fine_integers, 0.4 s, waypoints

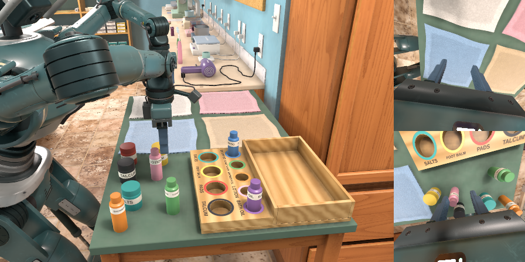R 379 -127 125, 0 0 -100, -1 -100 0, 50. L 379 228 154, 0 0 -100, 100 -1 0, 58. Base. Camera 396 -853 522, 8 89 -45, 99 -11 -2
37887,-12696,12507,-31379,84,46,5044,37921,22847,15427,22272,22102,0,5847,0,0,0

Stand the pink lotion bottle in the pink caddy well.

34949,-10229,11512,-31380,137,58,5044,37922,22873,15475,22268,22101,0,5847,-15,-22,-4
